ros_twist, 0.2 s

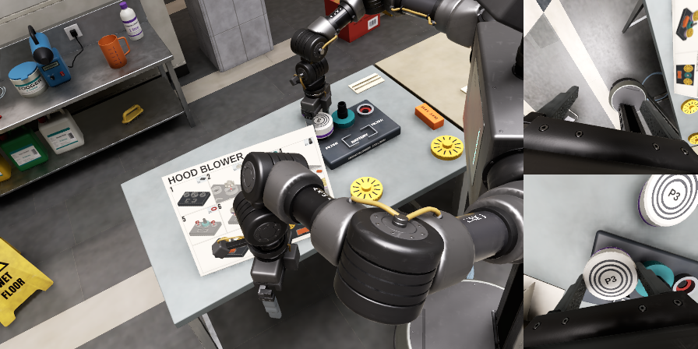R 534 -342 90, 0 0 -100, -34 -94 0, 84. L 480 365 319, 0 0 -100, 0 -100 0, 110. Base. Camera 266 792 1100, 29 -64 -71, -96 -22 -19

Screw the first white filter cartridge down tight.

right_twist: {linear: {x: 0.000, y: 0.000, z: 0.000}, angular: {x: 0.00, y: 0.00, z: -0.04}}
right_gripper: {position: 0.074}
left_twist: {linear: {x: 0.000, y: 0.000, z: 0.000}, angular: {x: 0.00, y: 0.00, z: 0.00}}
left_gripper: {position: 0.110}
cmd_vel: {linear: {x: 0.000, y: 0.000}, angular: {z: 0.00}}
